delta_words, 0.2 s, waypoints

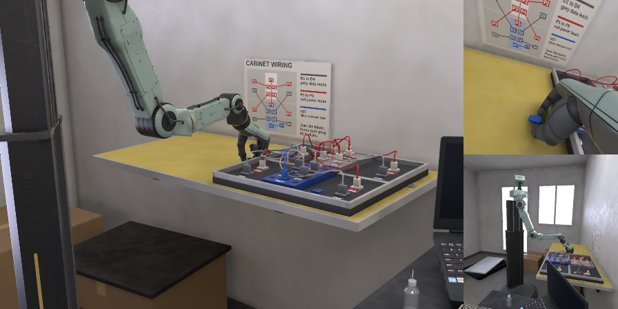R 55 511 1980, -14 96 24, 88 1 48, 12, tips 19 34 148, 20 78 150, 8 52 90, -13 48 79. Base. Camera 531, -1 24 97, 100 2 0

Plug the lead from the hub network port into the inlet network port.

R down 1 near 1 tipaway 0 open 1t500500500i499500500m500500500r500500500 B500500500
